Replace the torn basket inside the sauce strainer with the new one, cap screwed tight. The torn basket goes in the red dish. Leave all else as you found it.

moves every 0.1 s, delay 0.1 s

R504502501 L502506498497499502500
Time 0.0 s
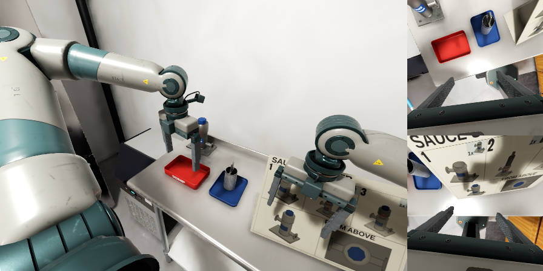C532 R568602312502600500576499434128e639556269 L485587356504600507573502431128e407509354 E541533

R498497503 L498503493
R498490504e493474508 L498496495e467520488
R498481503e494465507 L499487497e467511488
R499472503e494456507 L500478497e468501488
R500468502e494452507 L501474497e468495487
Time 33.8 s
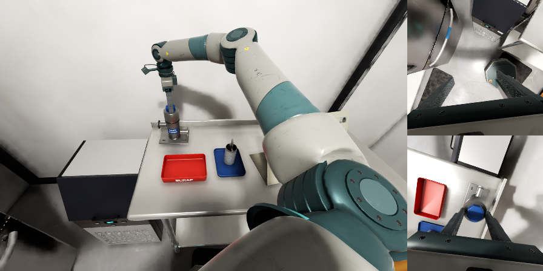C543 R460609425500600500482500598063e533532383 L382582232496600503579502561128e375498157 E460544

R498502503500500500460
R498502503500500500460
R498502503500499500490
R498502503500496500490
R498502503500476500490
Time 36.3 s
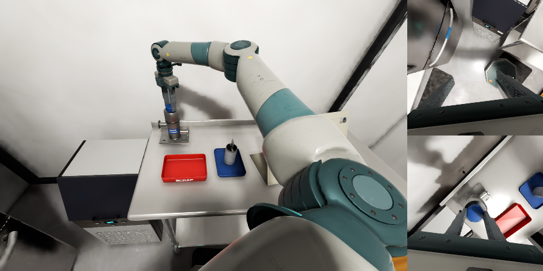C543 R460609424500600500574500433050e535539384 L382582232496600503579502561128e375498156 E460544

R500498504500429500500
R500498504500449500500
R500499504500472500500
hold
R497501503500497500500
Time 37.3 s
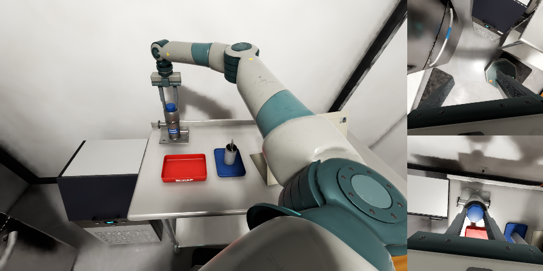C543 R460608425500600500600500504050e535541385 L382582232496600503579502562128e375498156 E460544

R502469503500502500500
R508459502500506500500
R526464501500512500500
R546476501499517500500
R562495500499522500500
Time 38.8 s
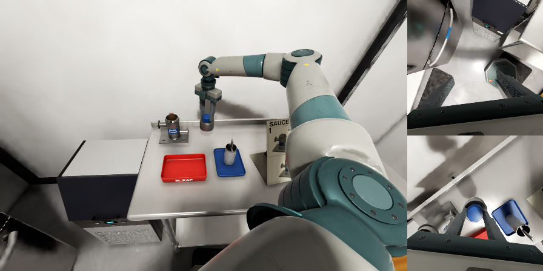C543 R508625421500600500574500433050e580544381 L382582232495600503579502561128e374498156 E460544

R506557499500517500500
R501542501
R499530502500505500500
R499518502
R499512502
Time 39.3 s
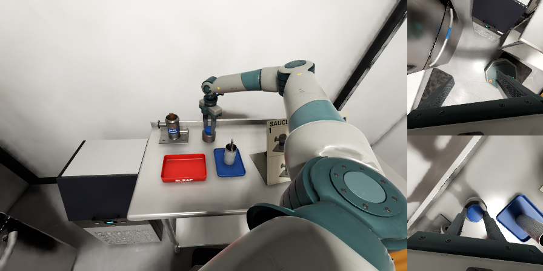C543 R511644420500600501561500420050e580553381 L382582232496600503579502562128e375498156 E460544

hold
hold
hold
R499503503499500500527
hold
R499501503
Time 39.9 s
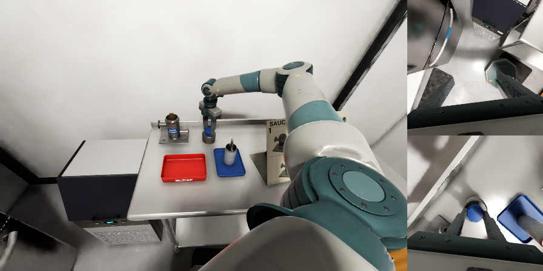C543 R511645421500600500561500420050e580553382 L382582232496600503579502561128e375498157 E460544

R499499502
R499493502
R498486503500500501490
R495474503499503500461
R489465503499506500500
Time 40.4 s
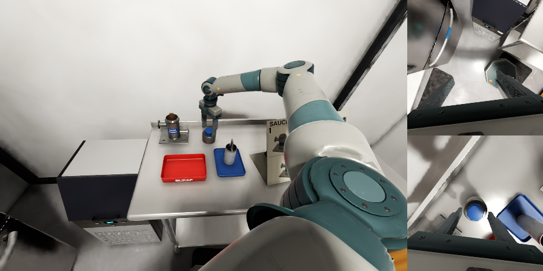C543 R510643421500600500560500420072e580552381 L382582232496600503579502561128e375498156 E460544

R475459503499511500500
R462457504499515500500e471470507
R452459504499518500500
R447461505499520500500
R444464506500520500500
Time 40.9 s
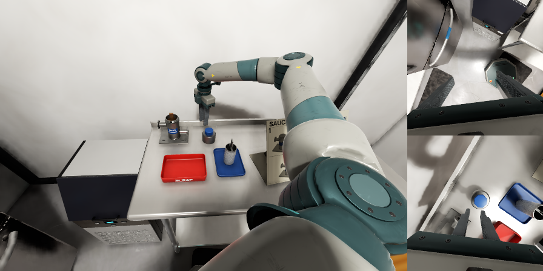C543 R501627421500600500548500412032e575546383 L382582232495600503579502561128e374498157 E460544

R443466506500520500500
R441469507500520500500
R440473508499520500500
R441481508499518500500
R444489508500516500500
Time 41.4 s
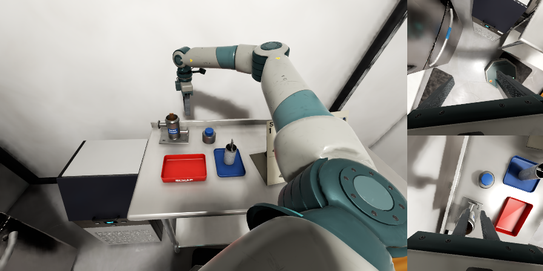C543 R479612423500600500521500402032e555540386 L382583232495600503579502561128e375498157 E460544

R454497507500513500500
R465501506500510500500
R478502505500506500500
R486503504
hold
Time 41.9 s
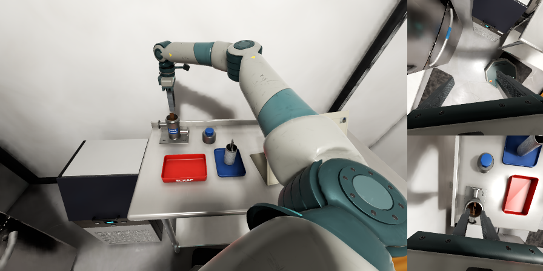C543 R461609424500600500502500400032e536540385 L382583232496600503579502561128e375498157 E460544

R496503503500501500500
hold
hold
hold
hold
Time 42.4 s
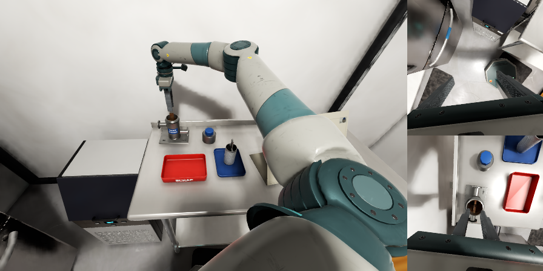C543 R460609424500600500501500400032e535540385 L382583232496600503579502561128e375498157 E460544

hold
R498508504
R498516504
R497527504500499500500
R497534504
R497533504e491500498
R498527503
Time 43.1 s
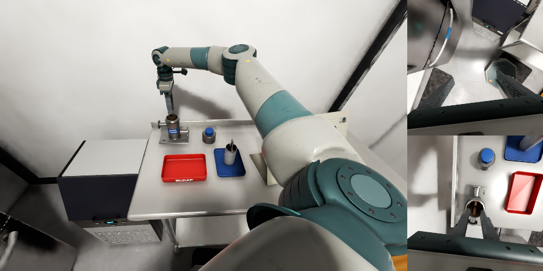C543 R460615425500600500502500400032e534543385 L382583232496600503579502561128e375498157 E460544

R498518503
R498512503
R498508503
hold
hold
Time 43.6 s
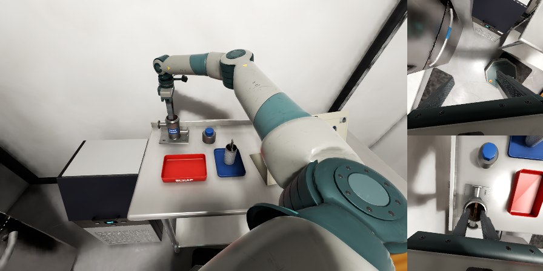C543 R459622425500600500502500400032e533546385 L382582232496600503579502561128e375498157 E460544

R499503503499500500468
hold
hold
hold
R498501503
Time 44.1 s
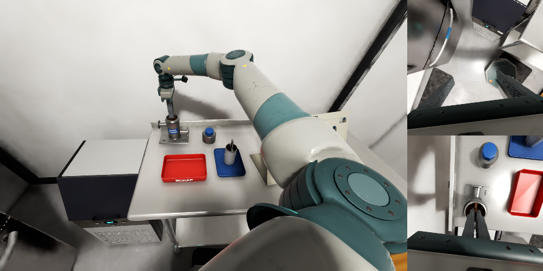C543 R460623425500600500502500400005e533546385 L382582232496600503579502561128e375498157 E460544

R498494503
R498484503
R498466503
R499450502
R499436503
R499430502
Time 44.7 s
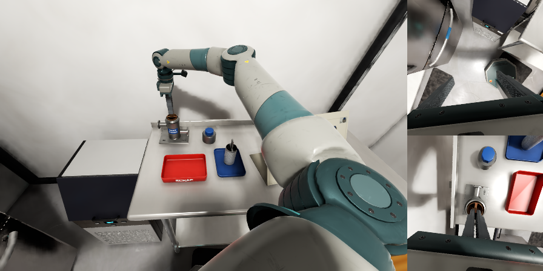C543 R459614425500600500502500400005e534541384 L382582232496600503579502562128e375498156 E460544

R499428503
R499430501500499500500
R503441491500495500500
R508457476500490500500e513461493
R516480459499484500500e529470496
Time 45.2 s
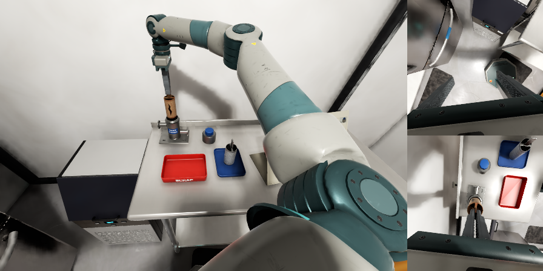C543 R460585424500600500503500400005e534528383 L382583232496600503579502561128e375498157 E460544

R522500447499481500500
R524519441498480500500
R523533440498480500500
R521541442498479500500
R520547444498479500500
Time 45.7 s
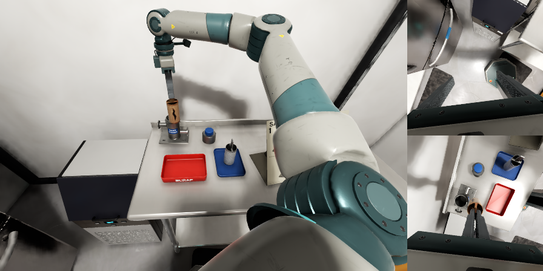C542 R467584404500600501527501404005e553525383 L382582232496600503579502561128e375498157 E460544

R520549446498479500500e512505500
R520549446498479500500e506507501
R520547448498480500500e501506501
R519544451498481500500e495507502
R516537460499484500500e489504502
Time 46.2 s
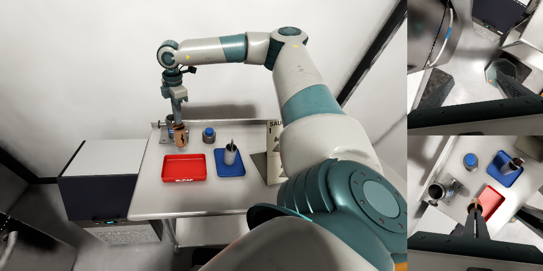C542 R476602381500600501554501416005e565532383 L382582232496600503579502561128e375498157 E460544

R511529469499488500500e484501503
R507520480499492500500e479495502
R503512489499495500500e479494503
R501507496e477491503
hold
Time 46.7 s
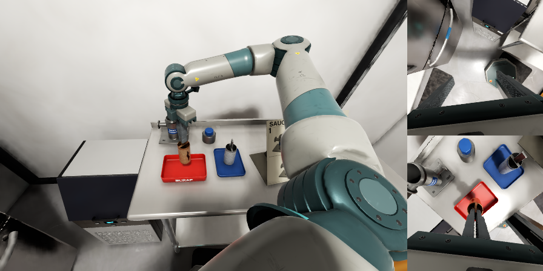C542 R481612368500600501567500426005e569536384 L382582232496600503579502561128e375498157 E460544

hold
R499502502
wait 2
R499506502
R499512502
R499521502
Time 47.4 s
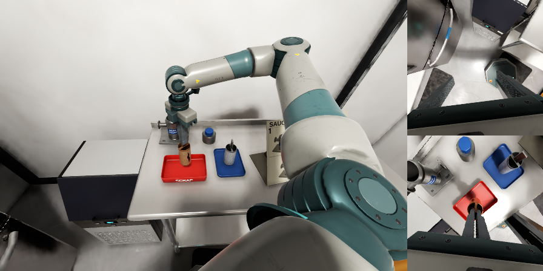C542 R481614367500600500568500427005e569537384 L382583232496600503579502561128e375498157 E460544

R499528502
R499530502
R499528502
R498521502
R498516502
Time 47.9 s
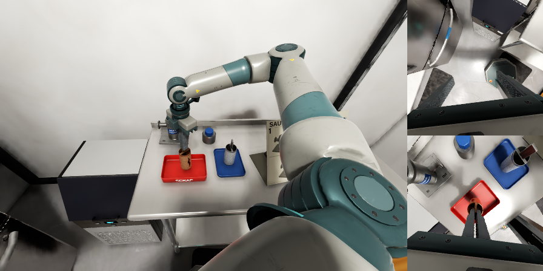C542 R481624367500600500568500427005e568543384 L382583232496600503579502561128e375498157 E460544

R499511502
R499508502499500500527
hold
R499502503
R499500502
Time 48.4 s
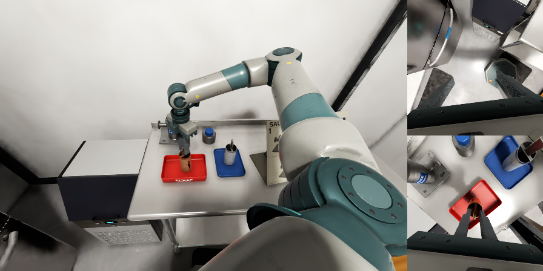C542 R481627367500600500568500427032e568544385 L382583232496600503579502561128e375498157 E460544

R499497502
R499491502
R499483503e477478501
R502469503500497500500
R507460504500493500500
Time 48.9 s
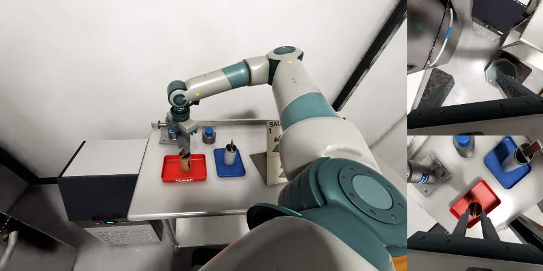C542 R481624367500600500568500427032e568542384 L382583232496600503579502561128e375498157 E460544

R523460507500487500500
R539470510499481500500
R553483513499477500500
R560494515499475500500e539493487
R562502516499474500500
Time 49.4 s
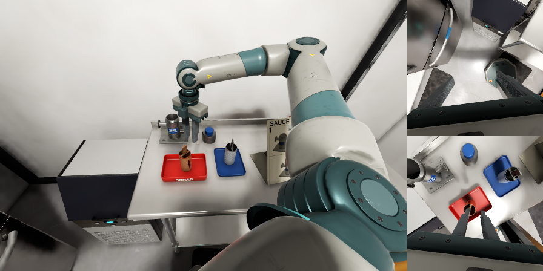C542 R492609369499600500580501440032e582537381 L382582232496600503579501561128e375498157 E460544

R561506516499474499500
R561508515500474499500
R560509515500475499500
R559509515500475499500
R555508515499477500500
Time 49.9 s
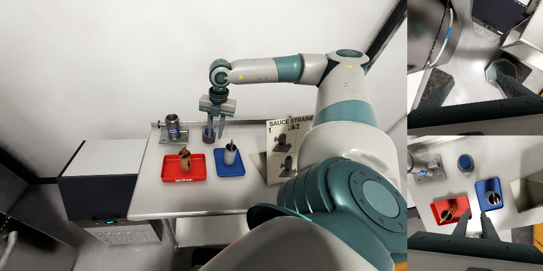C542 R517611375500600500596501473032e606542370 L382582232496600503579501561128e374498157 E460544

R546507513499481500500
R534506511499485500500
R521505507500490499500
R512503505500494499500
hold
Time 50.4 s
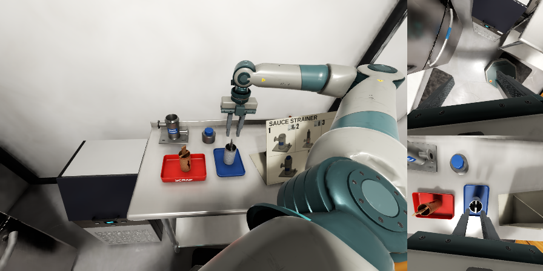C542 R535613379499600500600501498032e620547359 L381582232495600503579502561128e374498157 E460544

R501502503
hold
hold
R498509502499498500500
R498516501499495500500
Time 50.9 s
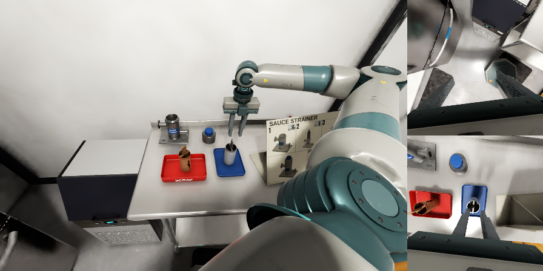C542 R537613379500600500600500501032e621548358 L382582232496600503579502561128e374498157 E460544

R497526500499493500500
R496533500499492500500
R496532500500494501500
R496527500
R497518501
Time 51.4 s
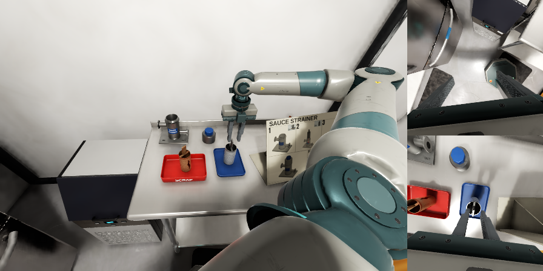C542 R536622378501600500600499509032e620549359 L382582232496600503579502561128e374498157 E460544

R498512501
R498507502499500500500
hold
hold
R499503502499500500468
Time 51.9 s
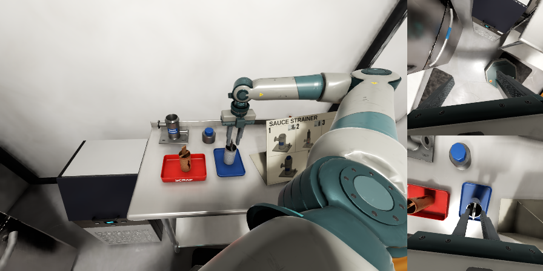C542 R536626378500600500600500510032e620550360 L382582232496600503579502561128e374498157 E460544

hold
hold
hold
R498501502
R498495502
R497486503
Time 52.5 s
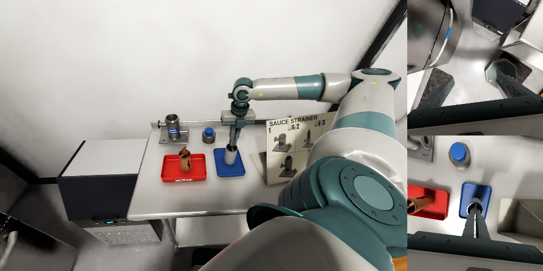C542 R536626378500600500600500510005e620550360 L382582232496600503579502561128e374498157 E460544

R491475507500504500500e485487512
R482467513500509500500e477482518
R470463521500516500500e462475528
R459463529499520500500e452472534
R452464533499522500500e443472537
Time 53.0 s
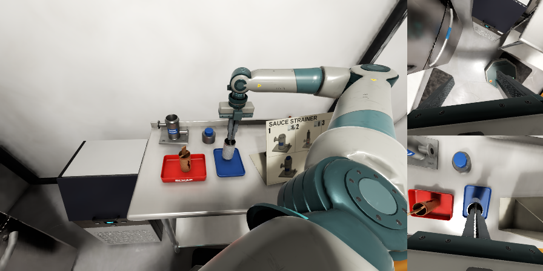C542 R532617381500600500600500502005e617547362 L382583232495600503579502561128e374498157 E460544

R448466535500523500500e438470536
R446468535500523500500e437470533
R446469536500523500500e434469530
R446469536500523501500e433468526
R445470536501523501500
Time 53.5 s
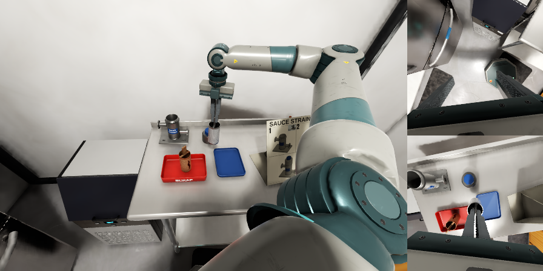C543 R511601395501600499594499467005e593537376 L382582232495600503579502561128e374498157 E460544

R445470536501523501500
R445471536501522500500
R445471536500523500500
R444473536500523500500e425469508
R443477536500523500500e423470504
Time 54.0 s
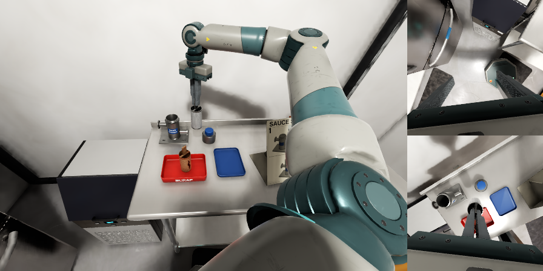C543 R491589407500600499581499442005e574531382 L382582232495600503579502561128e375498157 E460544

R442482535501522500500
R443491534501521500500
R446500531501520500500
R455506525501516500500
R466508520501512500500
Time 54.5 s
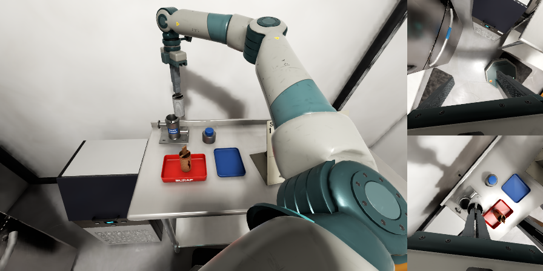C543 R469582420500600499559499419005e546526383 L382582232495600503579502561128e375498157 E460544

R478507514501508500500
R487506510
R493504507
R496503505500501501500
hold
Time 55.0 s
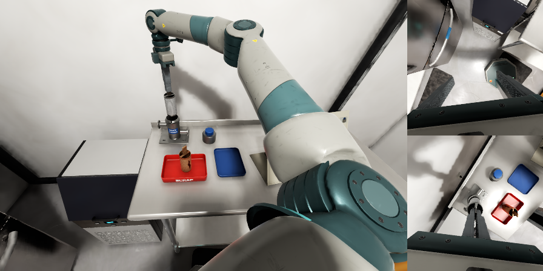C543 R460584424500600500549500413005e533527382 L382582232495600503579502561128e375498156 E460544

hold
hold
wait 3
R498502504
hold
hold
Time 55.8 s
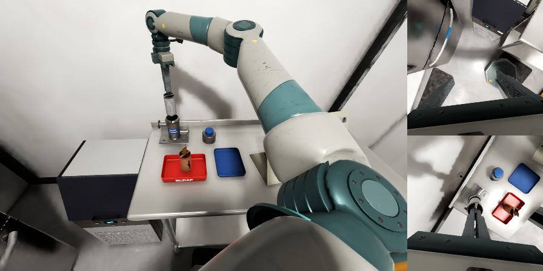C543 R460584425500600500549500413005e533527383 L382582232496600503579502561128e375498157 E460544

hold
R498504503
R499507503
R499512503
R499517503
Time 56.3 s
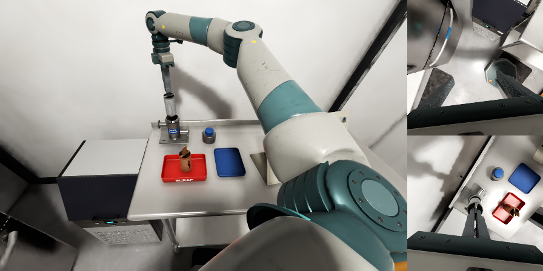C543 R460585425500600500549500413005e533528383 L382582232496600503579502561128e375498157 E460544

R498522503
R498527503
R498533503
R499539503
R499545503
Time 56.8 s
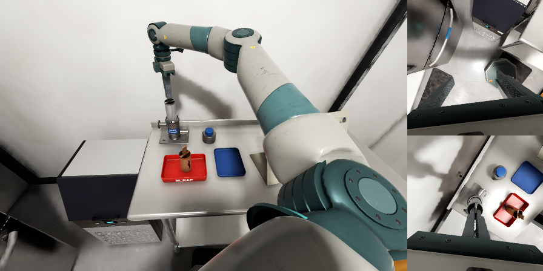C543 R460595425500600500549500413005e534532383 L382582232496600503579502561128e375498157 E460544

R499549503
R499552502e491510501
R498551502
R498544503
R498536502
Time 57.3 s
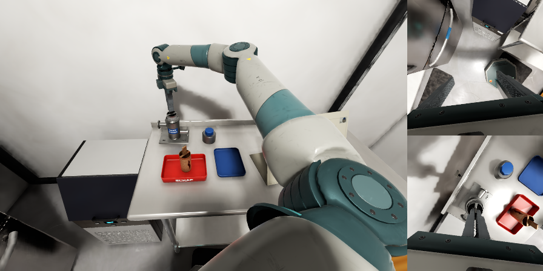C543 R460614425500600500549500413005e535541385 L382582232496600503579502561128e375498156 E460544

R498525503
R499518503
R499512503
R499509503
hold
